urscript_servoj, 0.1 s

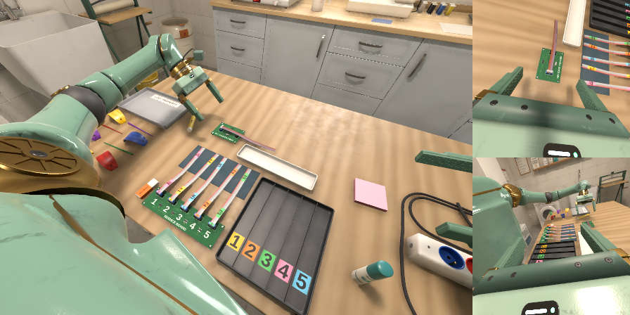R joints 55 32 -29 101 -79 94 -87, 452 -69 1036, -35 94 -7, 94 35 0, 110. L joints 52 66 -27 67 -107 115 -124, 513 464 886, 14 -67 -73, -98 -19 -1, 106. Torso joints 230. Camera 172 51 1259, 48 42 -77, 66 -75 0
servoj([0.9552, 0.5606, -0.5086, 1.7571, -1.3762, 1.6479, -1.5107]) # right
rq_move(0) # right
servoj([0.9107, 1.1605, -0.4704, 1.1718, -1.8659, 2.0074, -2.1686]) # left
rq_move(9) # left
set_torso([0.230])

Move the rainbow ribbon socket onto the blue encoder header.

servoj([1.0451, 1.1966, -0.5542, 1.0576, -1.9159, 2.1426, -2.3037]) # left
rq_move(0) # left
